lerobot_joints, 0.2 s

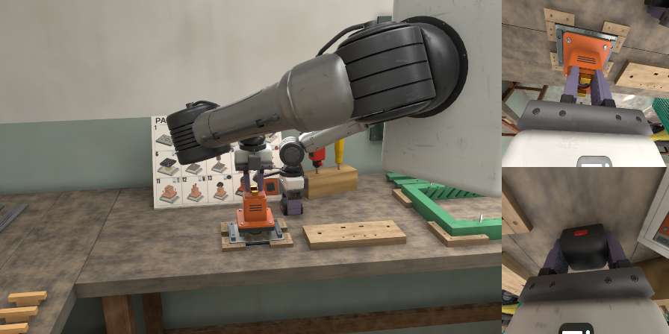R joints 65 27 -98 67 76 -64 -12, 578 -190 18, 0 0 -100, 84 -54 0, 58. L joints 70 9 -88 73 71 -84 27, 553 -16 141, 0 1 -100, -61 -79 0, 23. Torso joints 485. Base. Camera -254 717 564, 70 -63 -32, -67 -74 -2
{"right_j1.pos": 64.9, "right_j2.pos": 26.7, "right_j3.pos": -98.2, "right_j4.pos": 66.9, "right_j5.pos": 75.8, "right_j6.pos": -63.8, "right_j7.pos": -12.1, "right_grip.pos": 62, "left_j1.pos": 69.6, "left_j2.pos": 9.0, "left_j3.pos": -87.9, "left_j4.pos": 73.4, "left_j5.pos": 70.9, "left_j6.pos": -83.7, "left_j7.pos": 27.5, "left_grip.pos": 24, "t1.pos": 484.9, "forward.pos": 0.0, "left.pos": 0.0, "turn_left.pos": 0.0}

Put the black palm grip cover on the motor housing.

{"right_j1.pos": 66.9, "right_j2.pos": 28.2, "right_j3.pos": -97.7, "right_j4.pos": 70.6, "right_j5.pos": 76.0, "right_j6.pos": -66.0, "right_j7.pos": -12.5, "right_grip.pos": 52, "left_j1.pos": 71.5, "left_j2.pos": 9.9, "left_j3.pos": -86.5, "left_j4.pos": 75.6, "left_j5.pos": 72.2, "left_j6.pos": -86.3, "left_j7.pos": 28.1, "left_grip.pos": 24, "t1.pos": 485.0, "forward.pos": 0.1, "left.pos": 0.0, "turn_left.pos": 0.0}
